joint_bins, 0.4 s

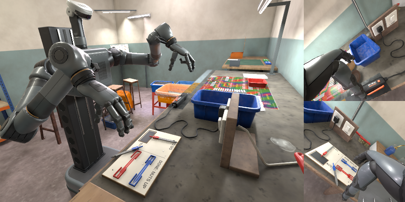R joints 16 50 10 127 48 -101 26, 520 -352 142, 0 0 -100, 100 0 0, 96, tips 17 -13 122, 29 106 123, 6 107 125, -18 107 121. L joints 58 58 -32 119 58 -98 57, 583 165 216, 0 0 -100, -100 0 0, 96, tips 17 13 122, 29 -106 123, 6 -107 125, -13 -39 71. Torso joints 500. Base. Camera 816 -664 370, -42 83 -37, 90 43 -5

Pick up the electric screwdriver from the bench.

128 128 128 128 128 128 128 209 128 128 128 128 128 128 128 86 110 131 90 117 128 128 128 128 128 128 128 255 128 128 128 128 128 128 128 128 128 128 127 127 128 128 128 128
